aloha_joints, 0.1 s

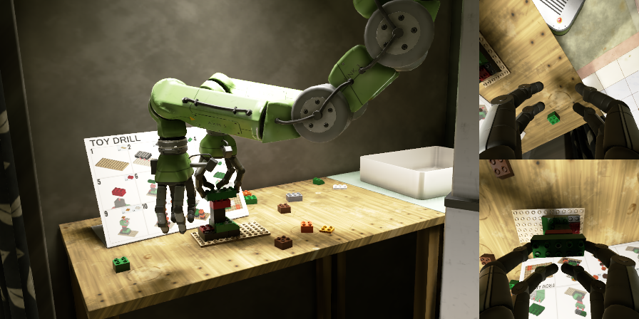R joints -36 17 19 66 132 122 114, 502 77 128, 11 -5 -99, 51 86 2, 74, tips 18 -45 146, 18 44 147, -18 10 142, -18 -9 141. L joints 17 -27 59 68 136 125 60, 420 299 120, 0 0 -100, -50 86 0, 48, tips 18 32 146, 18 -32 147, -18 -31 147, -18 31 146. Torso joints 838. Base. Camera -233 901 427, 61 -77 -20, -79 -62 -4
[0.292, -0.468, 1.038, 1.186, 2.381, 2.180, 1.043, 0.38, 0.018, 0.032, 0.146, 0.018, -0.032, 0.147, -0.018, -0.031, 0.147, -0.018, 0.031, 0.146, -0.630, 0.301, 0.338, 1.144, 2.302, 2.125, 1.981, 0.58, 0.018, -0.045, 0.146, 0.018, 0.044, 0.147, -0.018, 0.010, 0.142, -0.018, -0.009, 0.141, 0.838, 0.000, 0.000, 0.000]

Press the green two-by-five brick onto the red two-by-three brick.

[0.292, -0.467, 1.038, 1.185, 2.381, 2.180, 1.043, 0.38, 0.018, 0.032, 0.146, 0.018, -0.033, 0.146, -0.018, -0.031, 0.146, -0.018, 0.032, 0.146, -0.630, 0.304, 0.329, 1.139, 2.310, 2.112, 1.990, 0.46, 0.018, -0.027, 0.145, 0.017, 0.017, 0.143, -0.018, 0.010, 0.141, -0.018, -0.009, 0.141, 0.838, 0.000, 0.000, 0.000]
